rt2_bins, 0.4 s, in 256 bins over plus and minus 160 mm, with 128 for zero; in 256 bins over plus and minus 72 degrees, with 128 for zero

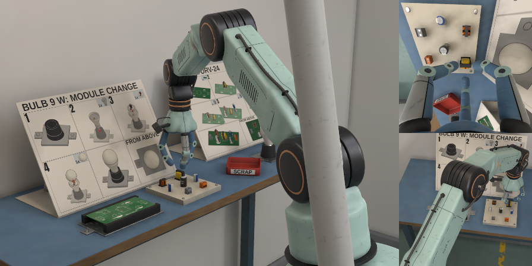R 417 -453 67, 0 1 -100, 65 -76 0, 32, tips 0 -24 147, 21 12 146, -21 12 146. Camera -195 1038 607, 34 -90 -27, -94 -35 0

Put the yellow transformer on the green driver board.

0 129 127 122 127 128 126 197 128 128 128 128 128 128 128 128 128
